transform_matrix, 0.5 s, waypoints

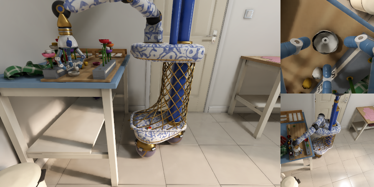R 514 409 864, 0 0 -100, 100 0 0, 64, tips 0 -40 142, 35 20 142, -34 20 142. Base. Camera 167 1120 1015, -1 -92 -39, -100 1 1
matrix: 0.004 1.000 -0.003 0.514 1.000 -0.004 0.005 0.409 0.005 -0.003 -1.000 0.864; gripper: 0.064; thumb: 0.000 -0.040 0.142; index: 0.035 0.020 0.142; middle: -0.034 0.020 0.142
base: 0.000 0.000 0.000

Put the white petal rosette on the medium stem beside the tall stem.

matrix: 0.003 1.000 -0.002 0.511 1.000 -0.003 0.005 0.409 0.005 -0.002 -1.000 0.828; thumb: 0.000 -0.041 0.141; middle: -0.035 0.020 0.142
